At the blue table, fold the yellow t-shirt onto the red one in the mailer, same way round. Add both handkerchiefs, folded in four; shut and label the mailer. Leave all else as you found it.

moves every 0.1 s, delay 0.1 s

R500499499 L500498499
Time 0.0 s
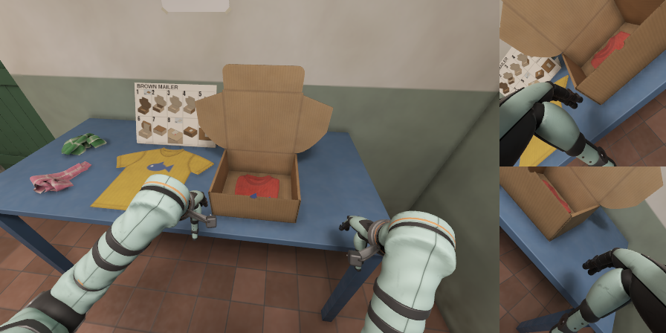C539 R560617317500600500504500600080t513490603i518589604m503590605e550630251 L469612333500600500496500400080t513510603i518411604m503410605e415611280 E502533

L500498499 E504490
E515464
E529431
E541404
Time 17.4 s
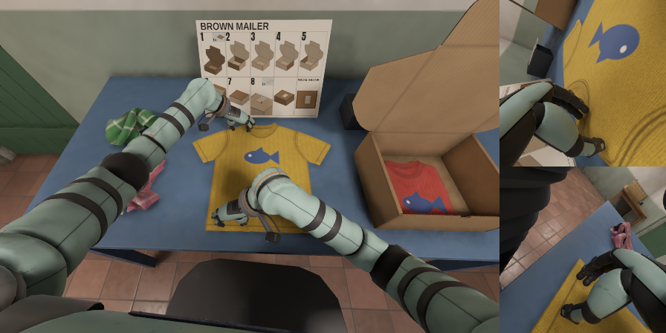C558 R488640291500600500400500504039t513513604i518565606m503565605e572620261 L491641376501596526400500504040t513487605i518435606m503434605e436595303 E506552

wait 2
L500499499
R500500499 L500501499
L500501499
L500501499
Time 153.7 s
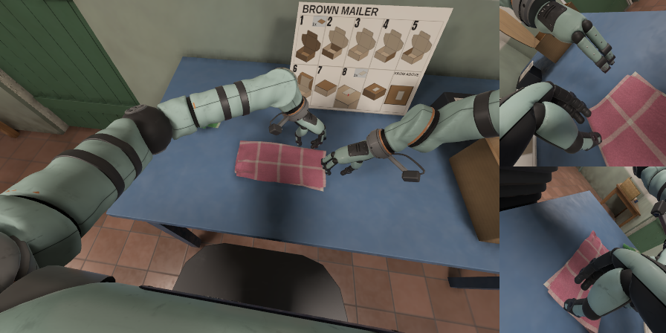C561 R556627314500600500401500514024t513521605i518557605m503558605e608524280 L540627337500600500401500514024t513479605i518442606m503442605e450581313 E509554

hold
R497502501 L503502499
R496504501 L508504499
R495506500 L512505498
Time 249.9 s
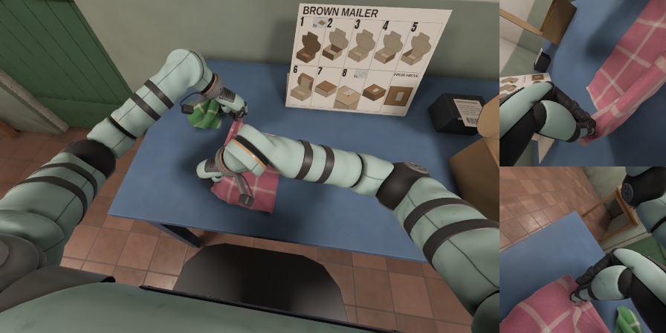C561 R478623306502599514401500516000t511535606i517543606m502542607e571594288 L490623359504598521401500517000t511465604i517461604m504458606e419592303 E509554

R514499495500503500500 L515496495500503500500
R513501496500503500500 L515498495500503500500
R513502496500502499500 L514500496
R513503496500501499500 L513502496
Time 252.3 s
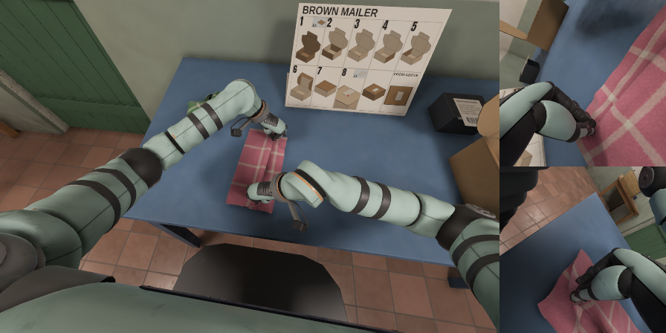C561 R505639300504599514402500522000t511535606i517543606m502542607e596601270 L518639352504598520402500522000t511465604i517461604m504458606e440600302 E509554

hold
hold
hold
R499499499 L499499499
hold
R499499499 L499498500
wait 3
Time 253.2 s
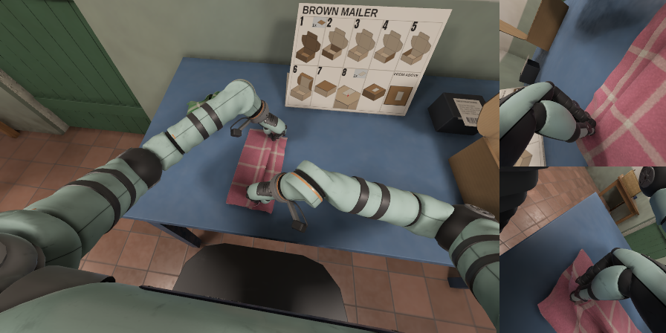C561 R505639300504599514402501522000t511535606i517543606m502542607e596601270 L518639352505598520402500522000t511465604i517461604m504458606e440600302 E509554

R501499499 L501499498
R501500499 L502500498
R502500499 L502500498
R502500498 L502500499
L502499499
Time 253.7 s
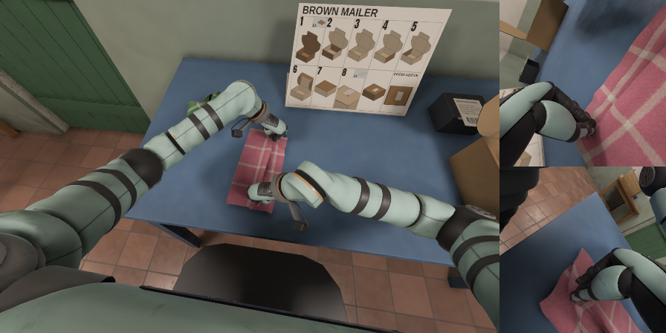C561 R506640300504599514402501522000t511535606i517543606m502542607e597601270 L519639352505598520402500521000t511465604i517461604m504458606e441600302 E509554

R500499499
hold
hold
R500499499
R501500499t503511497i500494498m501498497 L500499499t503491497i500502499m500502498
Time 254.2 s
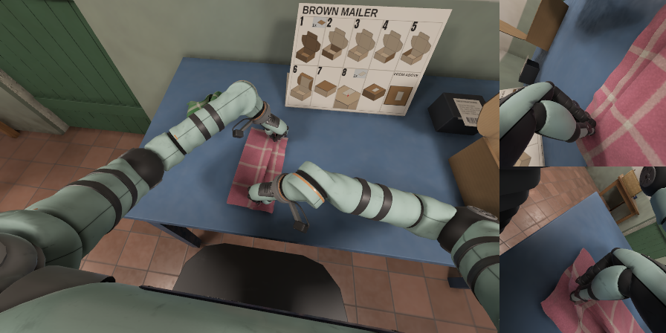C561 R506640300504599514402501522000t511535606i517543606m502542607e597601269 L519639352505598520402500522000t511465604i517461604m504458606e441600302 E509554

Rt502499499i501503500m501506498 L501499499t502501499i501493501m500494499
R501499498t502490499i501512500m501512499 Lt502509500i501487502m500489500
R501499498t502490498i500511499m501511499 Lt501510500i501485501m500489499
Rt501490498i500510498 Li500489500
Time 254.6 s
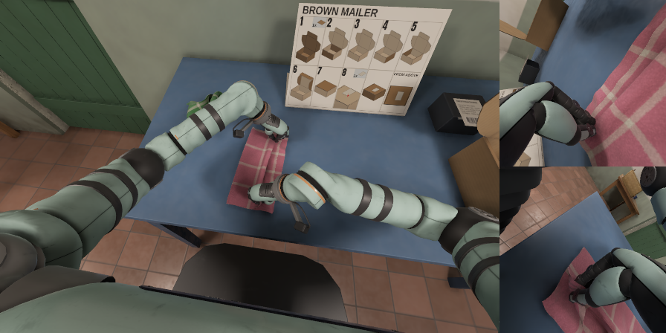C561 R506640299504599514402501522005t512531605i518548607m503550606e597601269 L520640352505598520402500522003t512469604i518455606m503451605e441600302 E509554

Rt500495499i500504499m500502499 Li500493498m500497499
Rt500499500i500501500 Li500497499m500499500
Lm500500501
R501498499t500504500i500499500m500499500 L501499498
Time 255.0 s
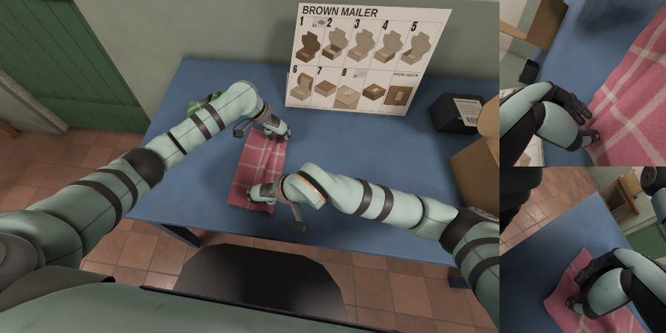C561 R507640299504599514402501522017t513525604i518554605m503554605e597601269 L520640352505598520402500522016t513475604i518446605m503446605e441600302 E509554

R504498498t501510498i499495499m500497500 L503499498m500501500
R507499497t501512497i499493498m500496499 L505498498
R510499496t500497501i500500501m500501501 L508498497
R512499496m500502501 L509498497
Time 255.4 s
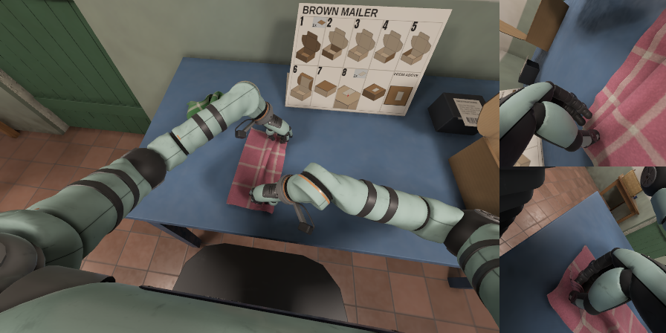C561 R509640299504599514402501522003t513534602i517549604m503551604e599601268 L522640351505598520402500522016t513475604i518446605m503446605e443600302 E509554

R513499496 L509498497
R512499496i500502500m500501500e512494494 L509499497
R512499495e512494494 L509499497
R512498495e512495493 L509498497
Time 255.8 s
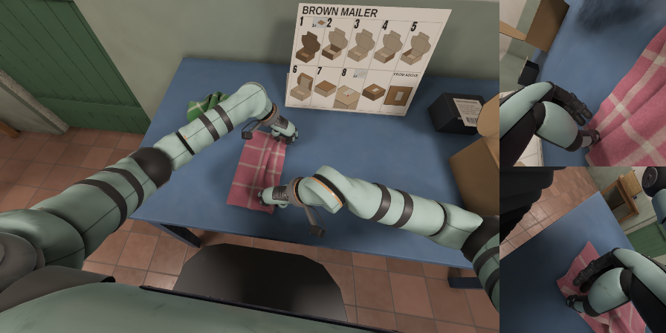C561 R514640297503599514402500521015t513526605i518553606m503553605e604600265 L526640350504598520402500522016t513475604i518446605m503446605e446599302 E509554

R512498496e511496492 L509498496
R512498497e511495493 L508497497
R510496496500500500500e510494495 L506495498
R508493497 L505492497
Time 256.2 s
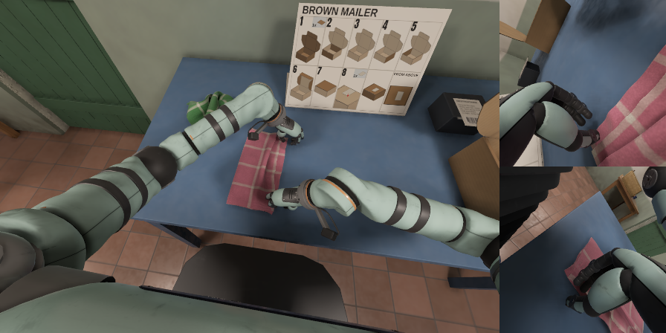C561 R520640296503599514402500522015t513525605i518554605m503554605e609597261 L530639349504598520402500521016t513475604i518446605m503446605e449599303 E509554

R506490499 L503489497
R504487499 L502488498
R504486499 L501487498
R504487500 L501486498
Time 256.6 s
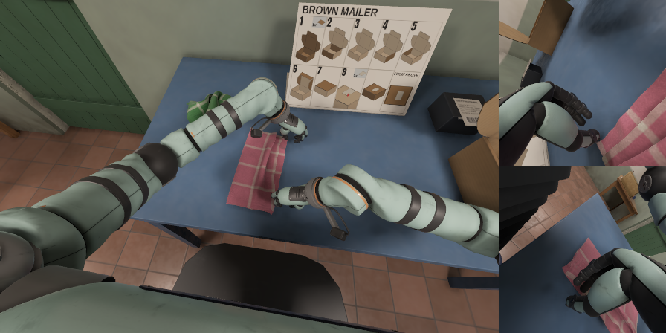C561 R523635295503599514402500522015t513525605i518554605m503554605e612594260 L531635349505598520402500522016t513475604i518446605m503446605e449597304 E509554

R503486500 L501486499
R504486500 L501486499
R504488500 L500487498
R502489500 L500489498
